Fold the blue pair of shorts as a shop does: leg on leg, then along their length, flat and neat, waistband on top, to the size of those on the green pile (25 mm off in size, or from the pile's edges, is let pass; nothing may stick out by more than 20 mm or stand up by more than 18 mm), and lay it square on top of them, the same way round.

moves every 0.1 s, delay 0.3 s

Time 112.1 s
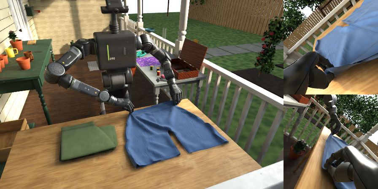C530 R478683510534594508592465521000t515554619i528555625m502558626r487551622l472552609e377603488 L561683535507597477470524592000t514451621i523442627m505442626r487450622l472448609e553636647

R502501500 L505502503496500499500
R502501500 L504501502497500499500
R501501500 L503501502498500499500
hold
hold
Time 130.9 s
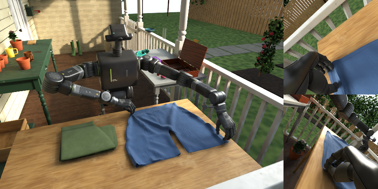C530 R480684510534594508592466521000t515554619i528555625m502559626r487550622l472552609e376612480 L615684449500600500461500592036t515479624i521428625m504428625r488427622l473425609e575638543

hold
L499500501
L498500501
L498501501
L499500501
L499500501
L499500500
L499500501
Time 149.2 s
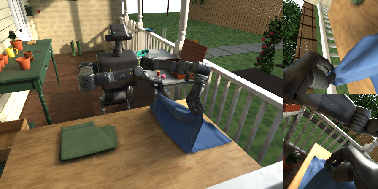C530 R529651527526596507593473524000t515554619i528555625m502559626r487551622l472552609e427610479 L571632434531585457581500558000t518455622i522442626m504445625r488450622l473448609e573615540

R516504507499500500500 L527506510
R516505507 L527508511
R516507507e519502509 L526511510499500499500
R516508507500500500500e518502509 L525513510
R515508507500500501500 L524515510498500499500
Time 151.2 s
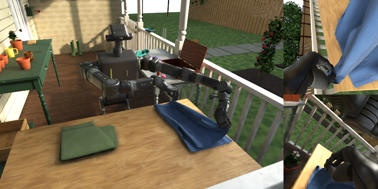C530 R558674537521598506594479527000t515554619i528555625m502559626r487551622l472552609e455631493 L617670448537578449581500558000t518455622i522442626m504445625r488450622l473448609e580634550

R499507501500500501500e502514504 L499511501499500499500
Re502506503 L498503501
hold
L499498501
hold
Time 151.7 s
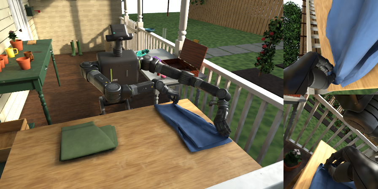C530 R559681537520598506594480527000t515554619i528555625m502559626r487552622l472552609e455637494 L618680449538576448581500558000t518455622i522442626m504445625r488450622l473448609e580639550

hold
R497496501 L496494500
R495493500 L493489499
R493490499 L490483497
R491487498 L486480496
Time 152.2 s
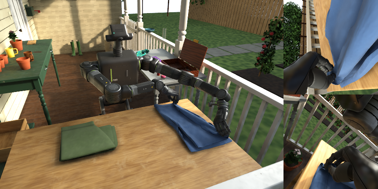C530 R559681537519598506594480527000t515554619i528555625m502559626r487552622l472552609e455637494 L618680449538576448581500558000t518455622i522442626m504445625r488450622l473448609e580639550

R489485497 L483477495
R488485498 L483476494
R488486498 L482477494
R488486497 L481478494
R487487497 L481478494
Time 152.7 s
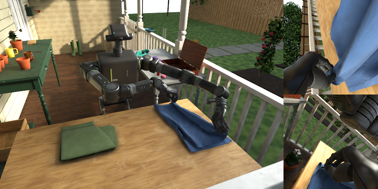C530 R555675536520598506594480527000t515554619i528555625m502559626r487552622l472552609e452634491 L612671446538576448581499558000t518455622i522442626m504445625r488450622l473448609e581636552

R487487497 L481479494
R487488497 L480481493500500501500e499490496
R486489497 L479481493501500501500
R486489497e490492493 L478481493502500501500
R485489496e490485493 L478482492502500501500
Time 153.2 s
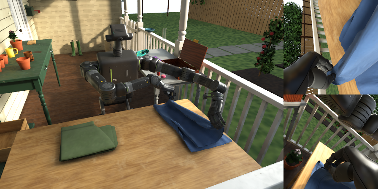C530 R549669535520598506594480527000t515554619i528555625m502559626r487552622l472552609e447631487 L603661443538576448581499558000t518455622i522442626m504445625r488450622l473448609e582632552

R485490496e490480493 L478483492501500501500
R485490496e489483493 L478483492501500502500
R485491497e489491494 L477484493502500502500
R485490496e488495494 L477484492502500501500
R484491496e488496494 L475484492502500501500
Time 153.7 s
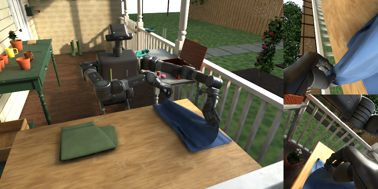C530 R542664532520598506594480527000t515554619i528555625m502559626r487552622l472552609e441624483 L592652439536579450581500559000t518455622i522442626m504445625r488450622l473448609e580627548

R484492496 L474486492502500501500
R484492496 L476486492502500501500
R485493496 L478488492501500501500
R488494497 L482490494501500501500
R491496499 L486493496
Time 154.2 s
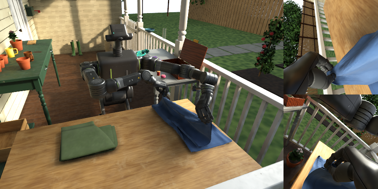C530 R535660530520598506594480527000t515554619i528555625m502559626r487551622l472552609e434622480 L580645435534581453581499559000t518455622i522442626m504445625r488450622l473448609e577623543

L493496499
hold
R499499501
hold
hold
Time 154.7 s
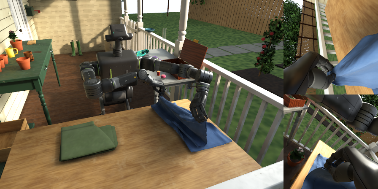C530 R531658529520598506594480527000t515554619i528555625m502559626r487551622l472552609e431621479 L574642433533583455581499559000t518455622i522442626m504445625r488450622l473448609e575621541

hold
L498498500
R498498502 L497498500
L497498500
hold
hold
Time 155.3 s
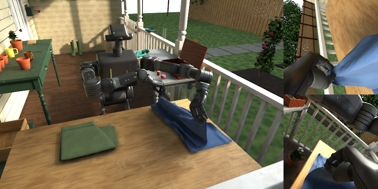C530 R531659529519598506594480527000t515554619i528555625m502559626r487551622l472552609e431621479 L574642433533583455581500559000t518455622i522442626m504445625r488450622l473448609e575621541

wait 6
R497498501 L494496499500500501500
R495497500 L490493497
R492495498 L484490495501500501500
R490494497 L480488494
R488493497 L476486493502500501500
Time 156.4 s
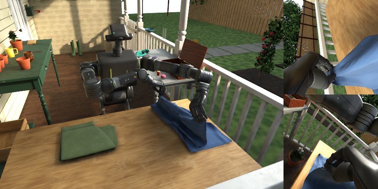C530 R530658529519598506594480527000t515554619i528555625m502559626r487551622l472552609e430621479 L572642432533583455581500559000t518455622i522442626m504445625r488450622l473448609e574621540

R488494498 L475487493
R488494498 L475488492502500501500e487489487
R488495497 L475490492e488490488
R488496497 L474491492501500501500e488492489
R487498497 L474494492501500501500
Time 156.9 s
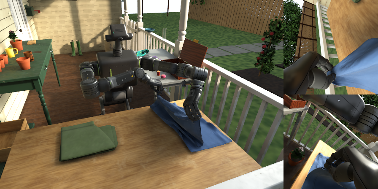C530 R525656527520598506594480527000t515554619i528555625m502559626r487551622l472552609e425620477 L562636429531585457581500559000t518455622i522442626m504445625r488450622l473448609e569616534

R487497497 L475495492501500501500
R487498496 L474497492501500501500
R487499497 L474499492501500501500
R487500497 L474499492501500501500
R487501497e487499498 L473500492
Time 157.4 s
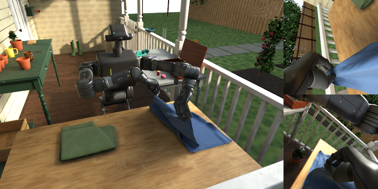C530 R520654525520598506594480527000t515554619i528555625m502559626r487551622l472552609e419620476 L549634425530586459581500559000t518455622i522442626m504445625r488450622l473448609e563614529

R487501496 L473501492501500500500
R486501497 L474502493501500501500
R486502497 L474504493
R487503496 L474504492501500501500
R487503496 L474505492
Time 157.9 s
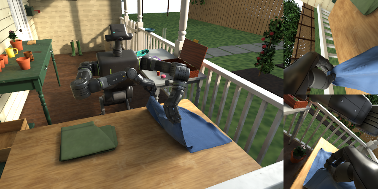C530 R514655523520598505594480527000t515554619i528555625m502559626r487551622l472552609e414620475 L537634421529587461581500559000t518455622i522442626m504445625r488450622l473448609e557613525

R487504496 L475506493
R487504497 L477507494500500500500
R490503498 L482506495
R493502499 L487504497500500501500e491499494
L493502499
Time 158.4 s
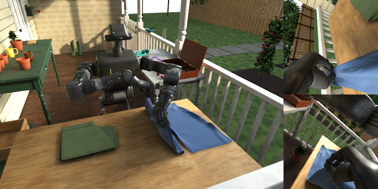C530 R507657521520598506594479527000t515554619i528555625m502559626r487550621l472552609e407622474 L524638417528588462581500559000t518455622i522442626m504445625r488450622l473448609e549614520

L498499500500500500500t499486494i498514495m500505498
Lt499488495i498513495m500504498
Lt499486494i498514495m500505498
Lt499488495i498513495m501504498
Lt499486494i498514495
